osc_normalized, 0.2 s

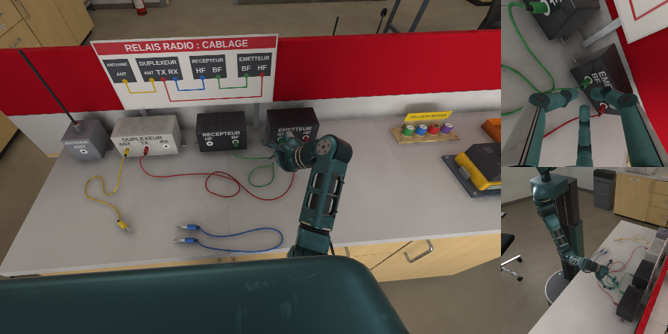R 185 591 84, -1 82 -57, 86 30 41, 24, tips 0 -20 153, 17 10 152, -18 10 152. Base. Head 86 52. Camera 35 75 653, 4 61 -79, 100 -7 0

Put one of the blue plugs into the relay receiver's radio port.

[-0.060, -0.124, 0.058, 0.027, 0.128, -0.071, 0.68, 0.000, 0.000, 0.000, 0.000, 0.000, 0.000, 0.000, 0.000, 0.000, 0.000, 0.000, 0.000, 0.000, 0.000]
